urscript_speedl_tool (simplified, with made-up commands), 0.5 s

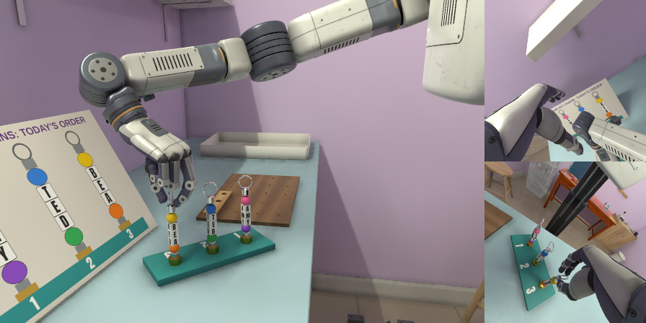R -126 221 602, 0 100 -1, 95 0 -32, 15, tips 15 32 124, 24 60 125, 6 63 125, -10 40 66, -21 39 59. L -215 -131 642, 0 100 0, 98 0 -21, 96, tips 15 12 123, 21 -106 124, 4 -106 125, -13 -107 122, -28 -104 102. Camera 364, 0 26 97, 100 2 0

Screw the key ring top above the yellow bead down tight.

right: speedl(in_tool([0.001, 0.000, 0.000, 0.01, 0.00, -0.31]), a=5)
right: rq_move(255)
right: set_thumb([-0.001, 0.004, 0.004])
right: set_index([0.002, -0.012, 0.002])
right: set_middle([0.000, -0.012, 0.002])
right: set_ring([0.000, 0.000, 0.005])
right: set_little([0.000, 0.000, 0.000])
left: speedl(in_tool([0.000, 0.000, 0.000, 0.00, 0.00, 0.00]), a=5)
left: rq_move(0)
left: set_thumb([0.000, 0.000, 0.000])
left: set_index([0.000, 0.000, 0.000])
left: set_middle([0.000, 0.000, 0.000])
left: set_ring([0.000, 0.000, 0.000])
left: set_little([0.000, 0.000, 0.000])
